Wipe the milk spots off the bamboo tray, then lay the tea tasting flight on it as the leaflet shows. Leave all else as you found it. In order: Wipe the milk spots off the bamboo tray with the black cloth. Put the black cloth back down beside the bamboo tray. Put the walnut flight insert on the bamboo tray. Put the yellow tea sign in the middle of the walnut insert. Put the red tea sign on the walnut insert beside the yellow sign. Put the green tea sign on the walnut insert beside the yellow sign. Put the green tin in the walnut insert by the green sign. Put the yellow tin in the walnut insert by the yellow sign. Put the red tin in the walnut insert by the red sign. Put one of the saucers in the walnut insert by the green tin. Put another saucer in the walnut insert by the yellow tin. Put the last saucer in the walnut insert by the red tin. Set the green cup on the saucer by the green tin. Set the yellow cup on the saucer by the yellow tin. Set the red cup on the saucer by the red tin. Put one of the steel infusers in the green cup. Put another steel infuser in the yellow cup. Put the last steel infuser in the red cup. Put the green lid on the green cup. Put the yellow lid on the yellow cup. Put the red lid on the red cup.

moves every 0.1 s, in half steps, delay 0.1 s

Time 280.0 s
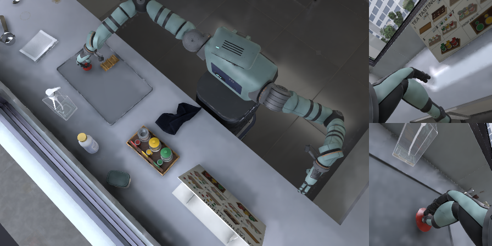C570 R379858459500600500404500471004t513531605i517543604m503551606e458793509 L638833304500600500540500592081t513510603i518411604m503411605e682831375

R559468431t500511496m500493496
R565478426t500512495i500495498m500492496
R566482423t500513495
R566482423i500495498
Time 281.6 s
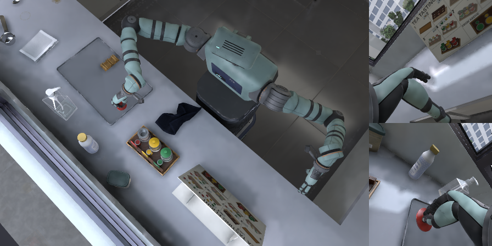C570 R432842396500600500404500471002t513532604i517542604m502551606e446795475 L639834304500600500540500592081t513510603i518411604m503411605e682831375

R565482426
R565482426
R567484425
R560492433
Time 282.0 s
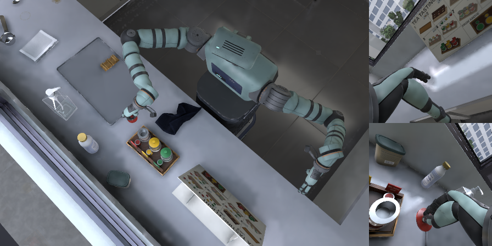C570 R446839378500600501404500471002t513532604i517542604m502551606e447793455 L639834304500600500540500592081t513510603i518411604m503411605e682831375

R549506447
R532516464
R514520484t498512495m501490495
R503516498t498510497i500499500m501491496
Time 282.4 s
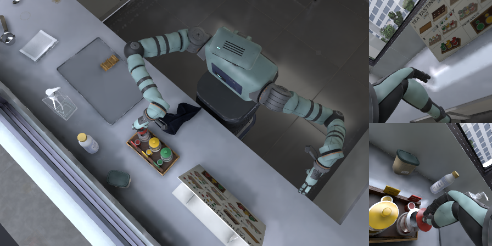C570 R459840363500600501404500471002t513532604i517542604m502551606e452792440 L639834304500600500540500592081t513510603i518411604m503411605e682831375

Rt497507497i501500500
R500498504498500501500
hold
Rt498508497
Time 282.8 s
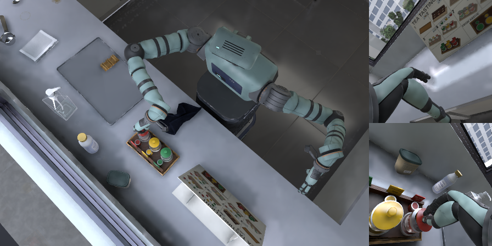C570 R459842363500600500404500471002t512531604i518542604m502551605e452793439 L639834304500600500540500592081t513510603i518411604m503411605e682831375

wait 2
Rt498509497
Rt498510497i499500500
R499496505
hold
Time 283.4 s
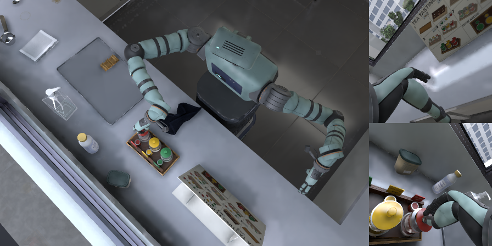C570 R459842363500600500404500471002t512532604i518542604m503551606e452793439 L639834304500600500540500592081t513510603i518411604m503411605e682831375

hold
R499498503
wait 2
R500500500
R499504498
